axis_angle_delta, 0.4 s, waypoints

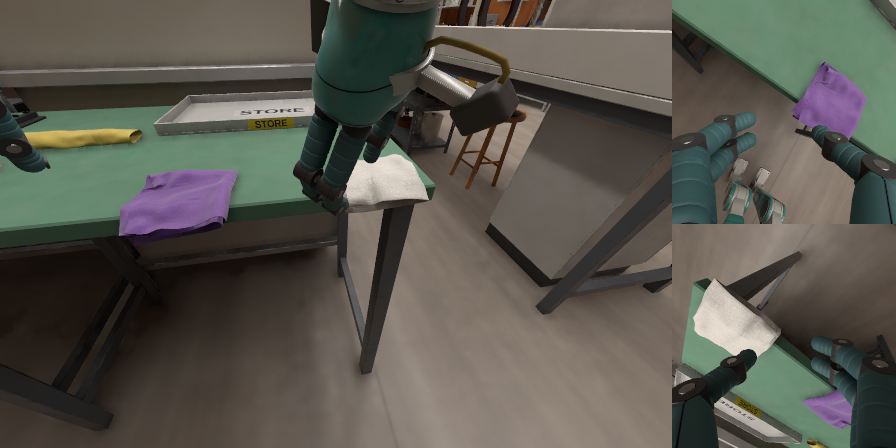R 408 -79 70, 42 -3 -91, -60 74 -30, 54, tips 0 -36 145, 12 35 147, -12 35 147. L 408 227 94, 47 -5 -88, 44 -85 28, 54, tips 0 36 145, 12 -35 147, -12 -36 146. Base. Head -12 40. Camera 191 -17 188, 75 -15 -64, -20 -98 0

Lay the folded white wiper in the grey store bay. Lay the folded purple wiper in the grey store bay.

right position: -0.2 -2.9 -2.2; rotation: -0.41 -0.52 0.75 23.1; gripper: 5.5; thumb: 0.0 0.0 0.0; index: 0.0 0.0 0.0; middle: 0.0 0.1 0.0
left position: 0.3 -3.4 -3.9; rotation: -0.50 -0.21 0.84 26.1; gripper: 5.5; thumb: 0.0 0.0 0.0; index: 0.0 0.0 0.0; middle: 0.0 0.0 0.0
base: 0.0 0.0 0.0
